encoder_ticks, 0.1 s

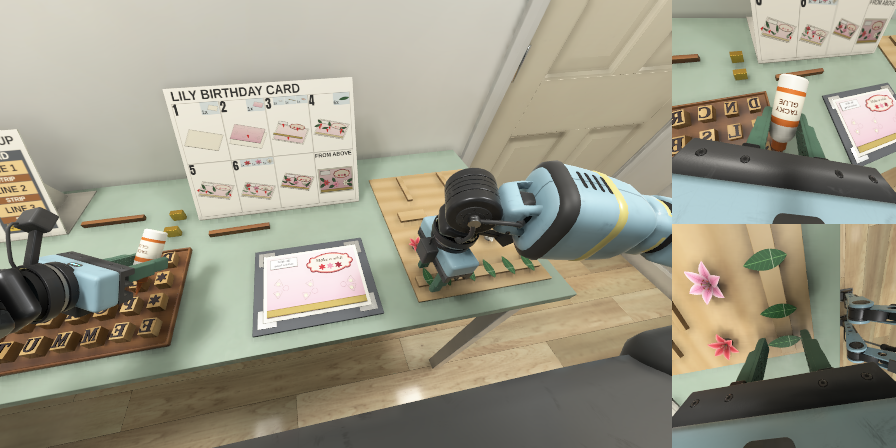R joints 99 57 -82 123 -103 89 -25, 419 -249 24, 0 0 -100, -100 -1 0, 45. L joints 91 78 -74 136 46 -48 46, 488 260 109, 67 -32 -66, -43 -90 0, 33. Torso joints 386. Base. Head -10 49. Camera 199 -14 479, 64 -12 -76, -18 -98 0
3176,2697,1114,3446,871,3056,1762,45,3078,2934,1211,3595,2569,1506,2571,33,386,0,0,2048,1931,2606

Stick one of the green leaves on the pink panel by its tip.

3194,2652,1123,3440,887,3082,1757,43,3078,2934,1211,3594,2570,1507,2570,23,386,0,0,2048,1932,2606
